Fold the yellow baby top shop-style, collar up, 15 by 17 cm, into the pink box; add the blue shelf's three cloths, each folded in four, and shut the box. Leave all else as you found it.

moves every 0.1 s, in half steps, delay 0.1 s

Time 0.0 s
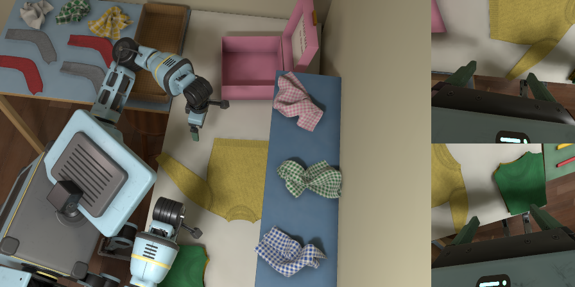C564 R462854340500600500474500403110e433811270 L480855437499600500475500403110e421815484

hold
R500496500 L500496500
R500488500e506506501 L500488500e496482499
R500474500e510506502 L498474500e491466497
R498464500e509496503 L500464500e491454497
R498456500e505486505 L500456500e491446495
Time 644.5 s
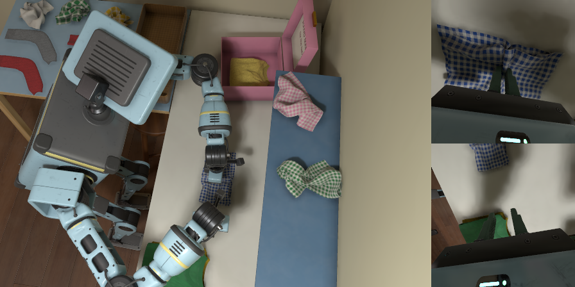C564 R490864348503599517599500487033e432827291 L494907407500600500488500401010e484834481

hold
L500504502500500500495
L500504502500500500495
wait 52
L500496502
L500486502
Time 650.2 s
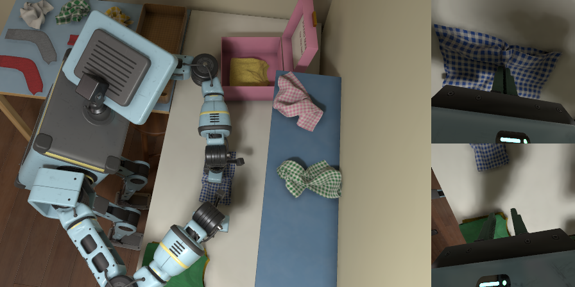C564 R490864348503599517599500487033e432827291 L494907407500600500488500401003e484834481

L500474500
L500468500
L498466500
L498466500
L500466500
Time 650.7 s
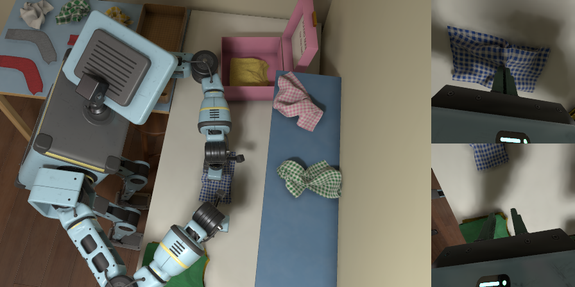C564 R490864348503599517599500487033e432827291 L494899407500600500488500401003e484830482

L500468500
L500476500e500480502
L500482500
L500490500
hold
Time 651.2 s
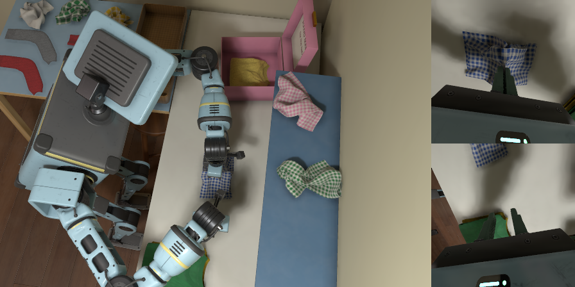C564 R490864348503599517599500487033e432827291 L494893407500600500488500401003e484826482

hold
L500488502
L501474504
L501462504
L501458504
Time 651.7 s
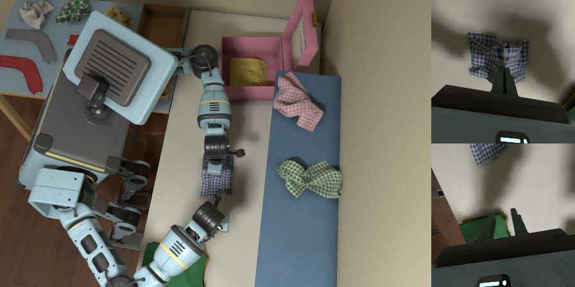C564 R490864348503599517599500487033e432827291 L494888408500600500488500401003e484823483

L503456506
L503454508
L501456508
L502458510
L507462517500498502500e496476517
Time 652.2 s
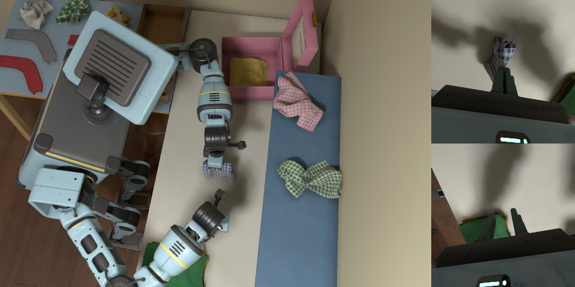C564 R490864348503599517599500487033e432827291 L495877409500600500488500401003e484819485

L510466527500496502500e496474525
L516466540
L518466552502498500500
L524462563500496500500
L525466569500496500500
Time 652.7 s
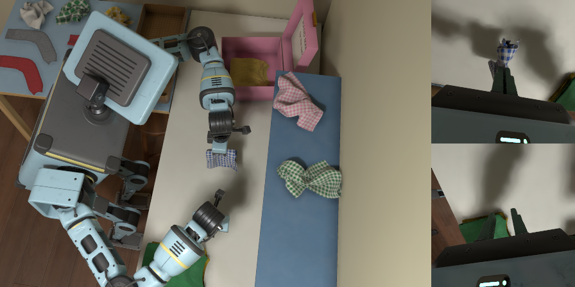C564 R490864348503599517599500487033e432827291 L499868419500600500490500400003e482813493

L527468571
L529470570500498500500
L526472565500496500500
L523476559e484490543
L517480548502496500500e487490532
